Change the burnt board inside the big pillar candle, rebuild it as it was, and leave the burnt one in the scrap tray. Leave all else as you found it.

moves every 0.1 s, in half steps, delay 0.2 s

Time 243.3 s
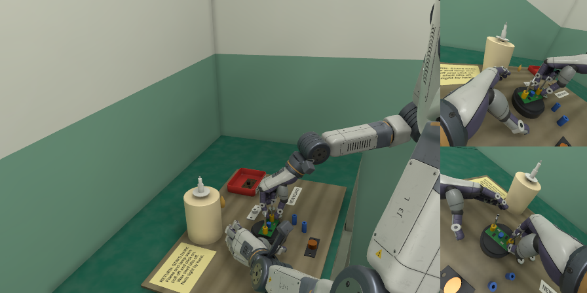C525 R528659471494598480401497515001t515535624i516558626m506545563r490543556l478542550e635605496 L517662451536550579584520449096t515524616i521382616m505381618r488381614l472385594e546601337

R500500500t501506498i501494498
R500502500t500501500i500499500
Rt500498500i500502500
Rt500496500i500504500
Rt500491500i499510500m500500502r500499502l500499501
Rt500491500i499510500m500497504r500496504l501498505
Rt500495500i499506500m500499507r500499505l500499504
Rm500500504r500499503l501498504
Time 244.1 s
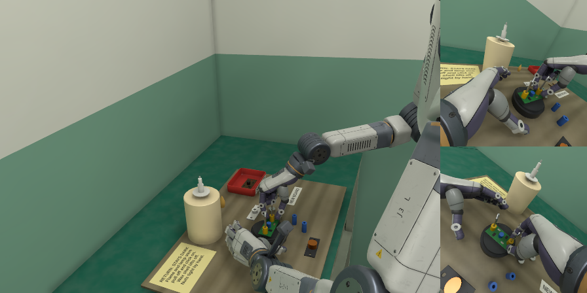C525 R528660471494598480401497515011t515528624i515565626m506544564r490542557l478541551e635605496 L517662451536550579584520449096t515524616i521382616m505381618r488381614l472385594e546601337

Rm500500503r500501505l500499504
R500486500t500496500i500503500m500501504l501499504
R500466500l500501503
R498434501m500501504r500500502l501500502
R501406502l500500501
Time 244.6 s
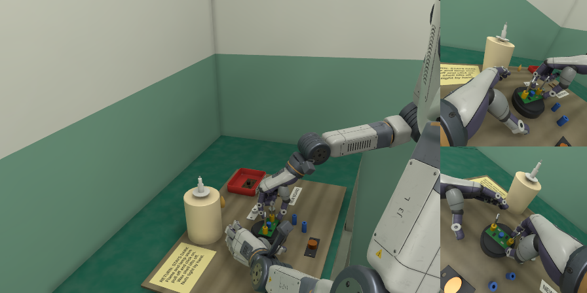C525 R528658470494598480401497515018t515524624i515571626m506543571r490541564l479539558e636605497 L517662451536550579584520449096t515524616i521382616m505381618r488381614l472385594e546601337

R516410487503492501500r500499501
R545450459507478500500m500500501r500499501
R570496435512466500500
R580518428512462500500
R575534432513462501500
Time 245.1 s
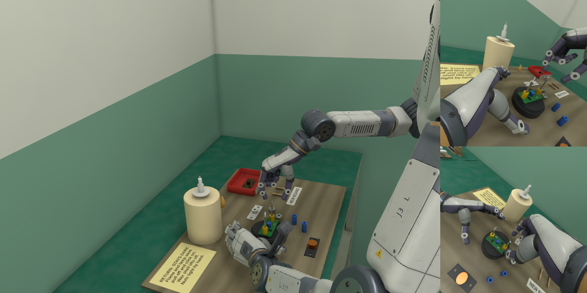C525 R533642466495598482400496506022t515521624i515572626m507544574r490540566l478539560e639602501 L517662451536550579584520449096t515524616i521382616m505381618r488381614l472385594e546601337

R568550439512462500500
R554566450512462500500
R539576465512462500500
R522572479513462501500
R510556489513462501500
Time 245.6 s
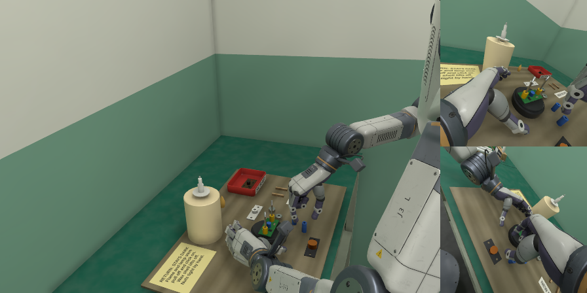C525 R550653451499600492404497474022t515521624i515572626m507544574r490540566l478539560e645601502 L517662451536550579584520449096t515524616i521382616m505381618r488381614l472385594e546601337

R502534496510470501500
R500516500504484499500
R500504500502494499500
hold
hold
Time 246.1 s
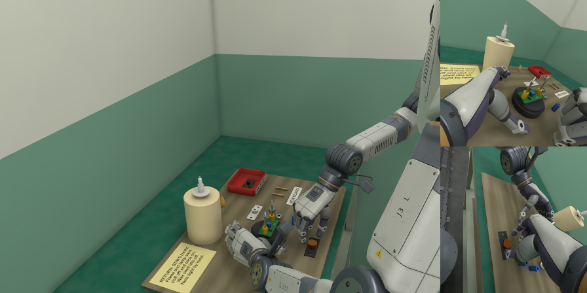C525 R552663450500600500412499452022t515521624i515572626m507544574r490540566l478539560e641599506 L517662451536550579584520449096t515524616i521382616m505381618r488381614l472385594e546601337

hold
hold
hold
R500510500t500505500i500494499
R500520500
R500524500i500494500
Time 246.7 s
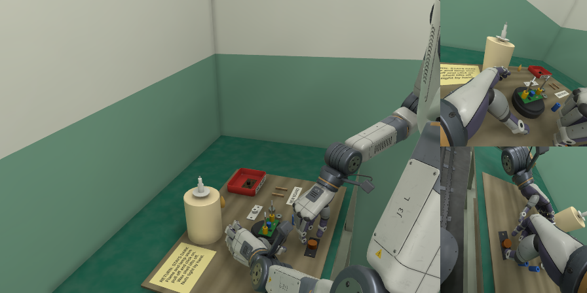C525 R552664450500600500413500451020t515522624i515571626m507544574r490540566l478539560e640599506 L517662451536550579584520449096t515524616i521382616m505381618r488381614l472385594e546601337

R500518500t500504500i500496500
R500510500t500504500i500496500
R500504500i500495500
Rt500501500
Rt500503499i500497499
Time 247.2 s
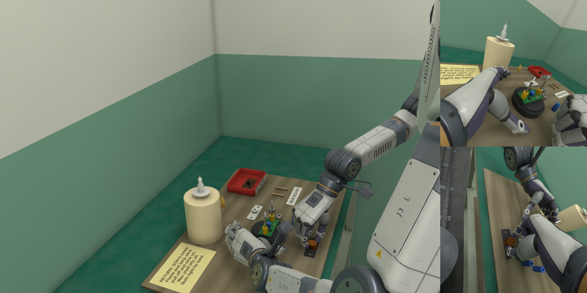C525 R552667450500600500413500451011t515528624i515564626m507544574r490540566l478539560e640600505 L517662451536550579584520449096t515524616i521382616m505381618r488381614l472385594e546601337

Rt501508498i501493498m500500498r500500498l501500498
Rt501513496i502489496m500500497r500500497
Rl501500497
R500492500t501513497i502488496m500500497r500500497
R500480500m500500497r500500497l501500497
R498456501m500500497r500500497
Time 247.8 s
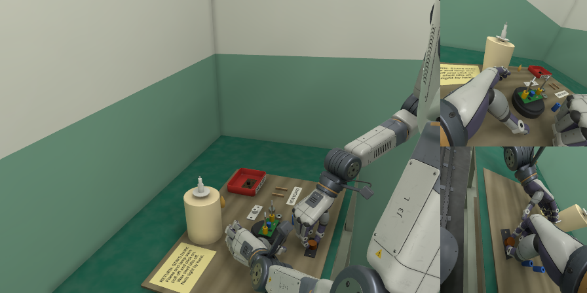C525 R552668450500600500413500451009t515529624i515563625m507544571r490540563l479539557e640600505 L517662451536550579584520449096t515524616i521382616m505381618r488381614l472385594e546601337

R492432503m500500497r500500497l500500498
R479412509500502500500m500500497r500500497l500500498e480484528
R462404518
R440412530500502500500m500500497r500501498l500501498
R421432540
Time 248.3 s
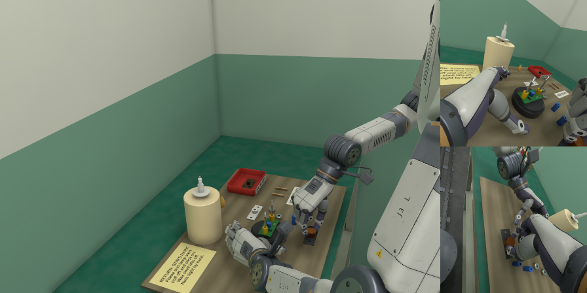C525 R549653451499600500412500452009t515529624i515563625m507544567r490540559l479539553e637597510 L517662451536550579584520449096t515524616i521382616m505381618r488381614l472385594e546601337

R410454545500502500500
R410474545m500501498r499501499l500501499
R426488537500502500500
R447494528
R469498515r500501499l500501499
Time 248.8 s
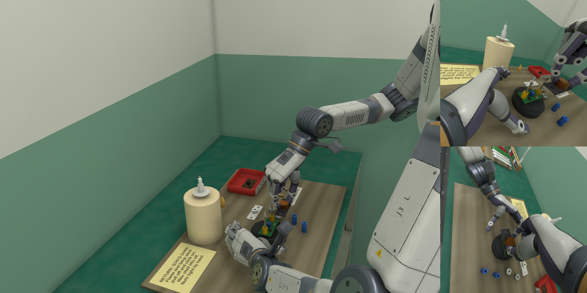C525 R530640461500600500412500453009t515529624i515563625m507545563r490541557l479541552e621595514 L517662451536550579584520449096t515524616i521382616m505381618r488381614l472385594e546601337

R487500506
hold
hold
hold
R500500500
hold
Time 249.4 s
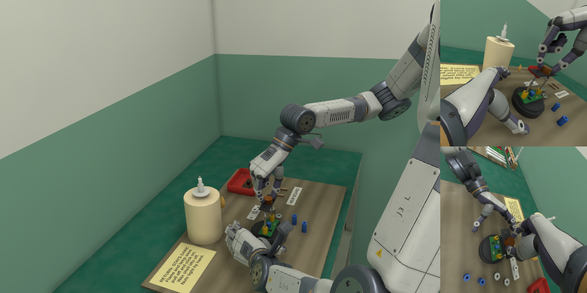C525 R524640463499600500411500454009t515529624i515563625m507545563r490542556l478542551e618594514 L517662451536550579584520449096t515524616i521382616m505381618r488381614l472385594e546601337

hold
R503506501
R504510502502502503500
R504514502
R503514501
R500514500
R499514498
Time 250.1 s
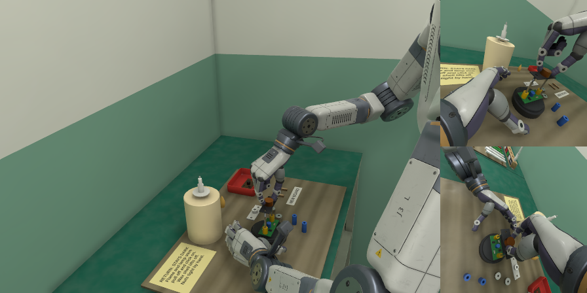C525 R525642464498600501411499454009t515529624i515563625m507545563r490542556l478542551e619595513 L517662451536550579584520449096t515524616i521382616m505381618r488381614l472385594e546601337

hold
hold
hold
R500514500
R500528500
R500542500
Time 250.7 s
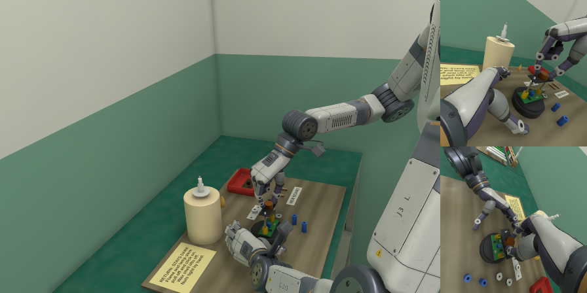C525 R525644463498600501411499454009t515529624i515563625m507545563r490542556l478542551e619595513 L517662451536550579584520449096t515524616i521382616m505381618r488381614l472385594e546601337

R500546500
R500540500
R500526500
R500512500
hold
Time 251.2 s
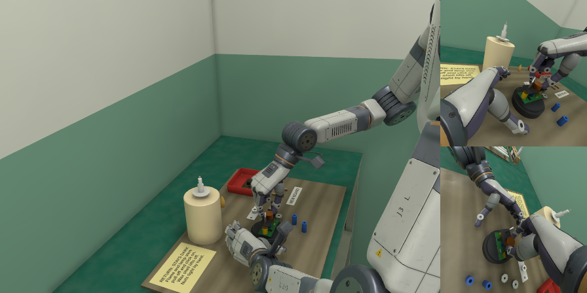C525 R525653463498600501411499454009t515529624i515563625m507545563r490542556l478542551e620597510 L517662451536550579584520449096t515524616i521382616m505381618r488381614l472385594e546601337

hold
hold
R500500500t501506499i501494499
R500502500t501500500i500499500
Rt500498500i500502500
Rt500496500i500504500
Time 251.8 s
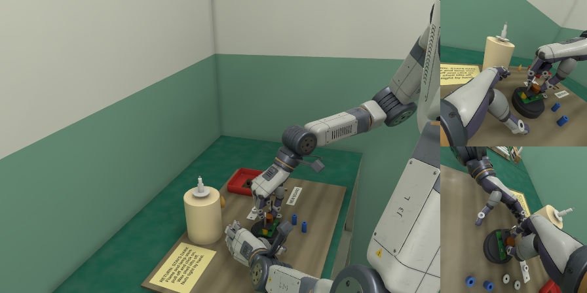C525 R525655463498600501411499454010t515529624i515563625m507545563r490542556l478542551e620597510 L517662451536550579584520449096t515524616i521382616m505381618r488381614l472385594e546601337

Rt500492500i500509500m500500502r500499502l500499501
Ri500509500m500499507r500497503l501498505
Ri500506500m500498507r500499506l500499504
Ri500502500m499499507l501498504
Rm499500505r500500503l500499504
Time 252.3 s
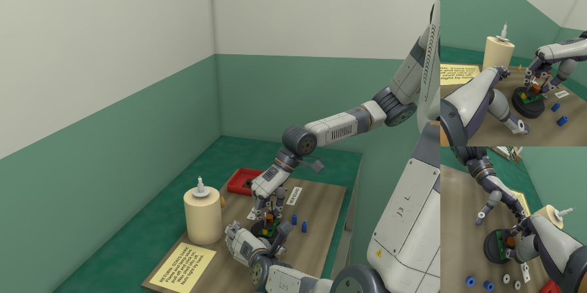C525 R525655463498600501411499454023t515521624i515573625m507544568r490540559l478540554e620597510 L517662451536550579584520449096t515524616i521382616m505381618r488381614l472385594e546601337

R500490500t500505500i500495500m500500504r500500505l501499505
R500476500
R500452500t500502500i500499500
R501432502t500506499i500495499m500500499r500500499l500500499
R518436505499506498500t500499500i500499500m500500501r499500500l500500499
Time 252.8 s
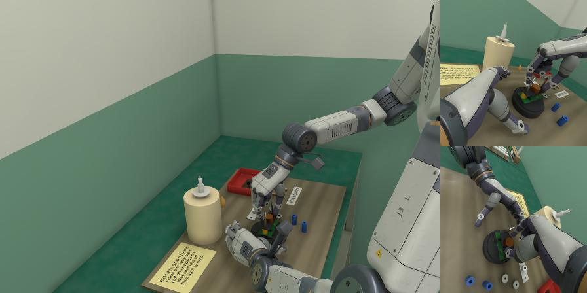C525 R525650463498600501411499454017t515524624i515570625m507543574r490540566l479539560e620597511 L517662451536550579584520449096t515524616i521382616m505381618r488381614l472385594e546601337

R549466509494514499500t500504499i500495499m499500500r500500499
R577500512491526497500t501508498i501491498m500500498r500501498l500501498
R586516515489534498500t500499500i500501500m500501500r500500501l500500501
R581528514488538496500
R571544513488538496500m500500502
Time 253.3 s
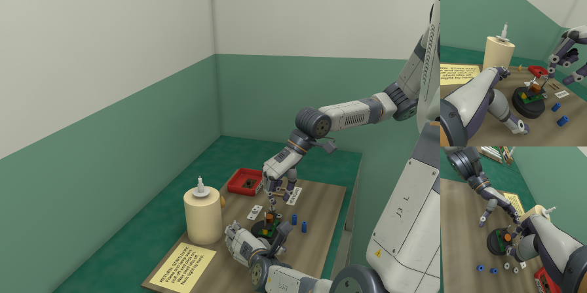C525 R537643465499600496405498469008t516531623i516563624m506543572r490541564l478539558e633595513 L517662451536550579584520449096t515524616i521382616m505381618r488381614l472385594e546601337

R554558510488538496500
R539566508489538498500
R522560505489536498500
R511546502489532498500
R504530502492524498500
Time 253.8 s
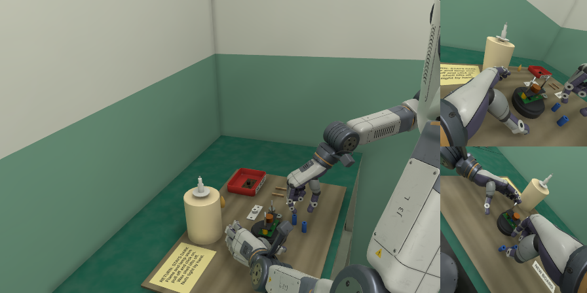C525 R549656467499599486400499501016t515525624i516568625m507543574r490540566l478539560e651598504 L517662451536550579584520449096t515524616i521382616m505381618r488381614l472385594e546601337

hold
hold
hold
hold
hold
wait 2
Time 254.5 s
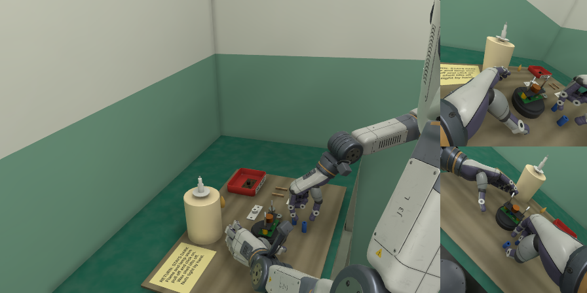C525 R550660468498598483401500511016t515525624i516568625m507543574r490540566l478539560e653600500 L517662451536550579584520449096t515524616i521382616m505381618r488381614l472385594e546601337

R500514500t500504500i500497500
R500526500
R502530499t500504500i500496500
R500522500t500504500i500496500
R500512500i500496500
Rt500503500i500496500
Rt500503500i500496500
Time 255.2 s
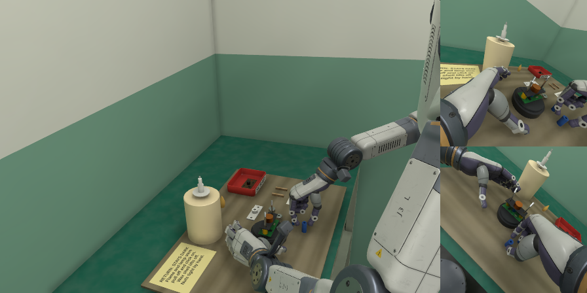C525 R550665467498598483401500511008t515530624i516564625m507543574r490540566l478539560e652600498 L517662451536550579584520449096t515524616i521382616m505381618r488381614l472385594e546601337

R500500500t500503500i500496500
Rt500503500i500496500
Rt500503500i501495500
Rt500502499i501497499l501500499
Rt500507498i501494498m500500498r500500498l501501498
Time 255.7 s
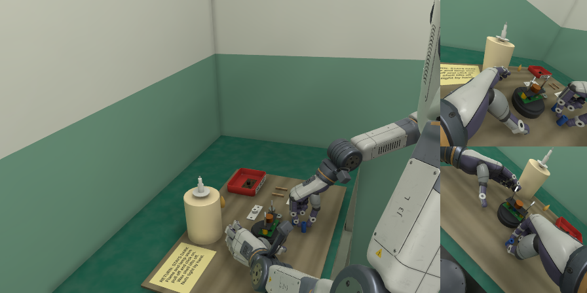C525 R550665467498598483401500511003t515533624i516559626m507543574r490540566l478539560e652601498 L517662451536550579584520449096t515524616i521382616m505381618r488381614l472385594e546601337

Rt501511496i501490496m500500497r500500497l501500497
R500494500m500500497
R500480500t501511497i502489496m500500497r500500497l501500497
R497456499m500500497r500500497
R493432497m500500497l501500498
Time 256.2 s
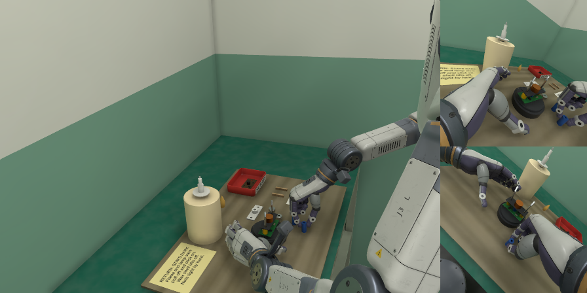C525 R550665467498598483401500511001t515535624i516558625m507543571r490540563l479539557e653600498 L517662451536550579584520449096t515524616i521382616m505381618r488381614l472385594e546601337

R478412493m500500497r500500497l500500498
R461406485
R437412477m500500497r500501497l500500498
R415432469
R406454466m500500497r500501498l500501498
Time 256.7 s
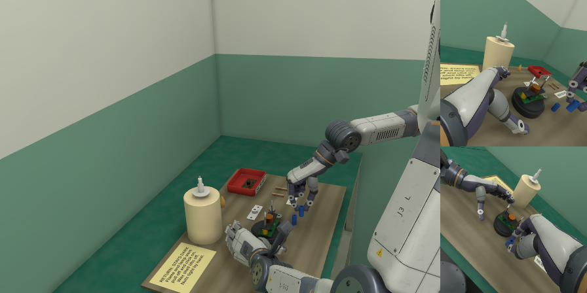C525 R545646466498598483401500511001t515535624i516558625m507544567r490540559l479539554e646601500 L517662451536550579584520449096t515524616i521382616m505381618r488381614l472385594e546601337

R406474466
R422486472
R444494480m500501498r500501499l500501499
R469498489
hold
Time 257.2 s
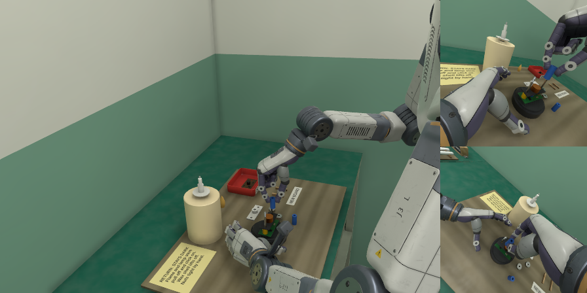C525 R524638458498598483401500511001t515535624i516558625m507544564r490541557l478540552e624607493 L517662451536550579584520449096t515524616i521382616m505381618r488381614l472385594e546601337

Rt502511497i501490497r499502499l500501500
hold
R500502500
hold
hold
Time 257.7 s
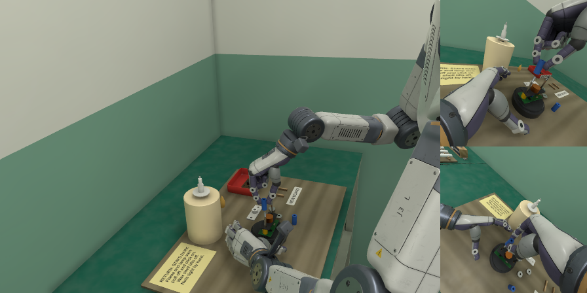C525 R521637457498598483401500511001t516535624i516558626m507545563r490543556l478542551e623607492 L517662451536550579584520449096t515524616i521382616m505381618r488381614l472385594e546601337

hold
R503506501501500504500
R506512501501500509500
R507516503
R504514502
R501514502
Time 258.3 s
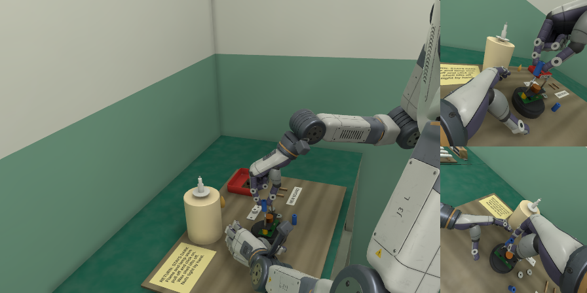C525 R522639457495598483401496511001t516535624i516558626m507545562r489543556l478542551e626607492 L517662451536550579584520449096t515524616i521382616m505381618r488381614l472385594e546601337

R500512500
R499508498
hold
Rt500510497i502489496
hold
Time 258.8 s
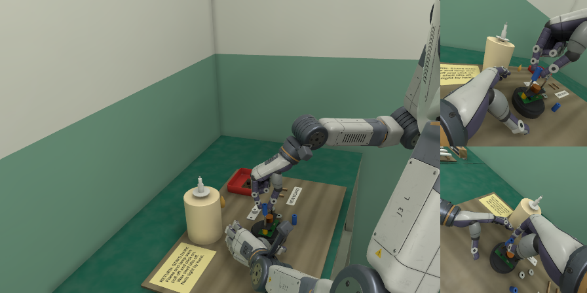C525 R522642457494598483401496511001t516535624i516558626m507545562r489543556l478542551e626607492 L517662451536550579584520449096t515524616i521382616m505381618r488381614l472385594e546601337

hold
R500512500
R500526500
R502542499
R500544500
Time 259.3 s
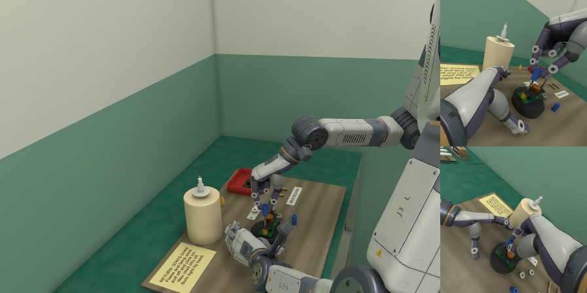C525 R522643457494598483401496511001t515535624i516558625m507545562r489543556l478542551e627607491 L517662451536550579584520449096t515524616i521382616m505381618r488381614l472385594e546601337

R500536500
R500524500
R500512500
hold
hold
